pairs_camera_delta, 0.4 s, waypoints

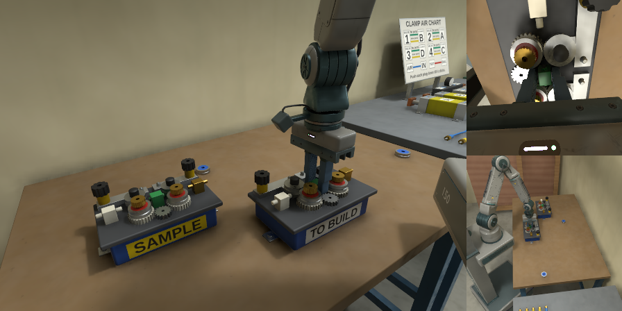R 164 56 519, 5 91 42, -50 -34 79, 23. Base. Camera 359, -5 -91 -42

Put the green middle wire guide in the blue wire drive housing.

position x=-2 y=-28 z=-12 rotation rx=-0.1 ry=+0.0 rz=+0.0 | base forward=+0 left=+0 turn_left=+0.0
